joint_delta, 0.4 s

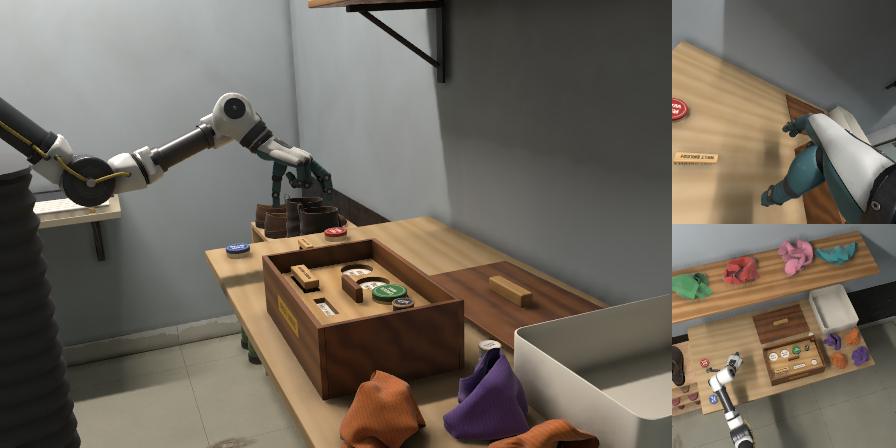R joints 38 3 73 -24 -74 36, 630 -332 156, 8 -9 -99, 78 -61 12, 96, tips 15 -8 124, 24 102 125, 6 102 125, -10 41 66, -21 39 59. Torso joints 378. Base. Camera 6 -1516 476, 49 83 -27, 85 -52 -6

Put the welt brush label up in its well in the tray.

R512461481559581369501t500499500i500500500m500500500r500500499l500500500 B500500500
